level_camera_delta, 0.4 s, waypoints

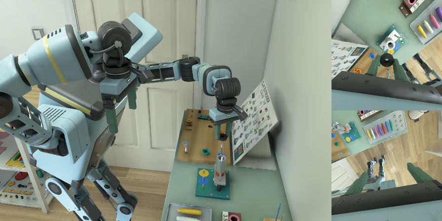R -122 396 630, 0 100 0, -30 0 -95, 110. L 208 656 886, -1 100 0, -93 0 -37, 36. Base. Camera 904, -1 52 86, 100 2 0

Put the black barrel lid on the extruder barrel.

R499500500 L499565477499502500490 B500500500
